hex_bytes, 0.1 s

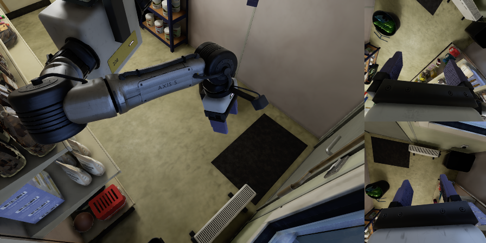R 109 482 309, 26 94 -21, -47 -6 -88, 62. L 271 434 828, 0 100 0, -39 0 -92, 94. Base. Camera 1786, -1 85 53, 100 1 0

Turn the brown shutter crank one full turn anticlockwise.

83E7F58BD7CF8D48329A3800800800800800800000800800800
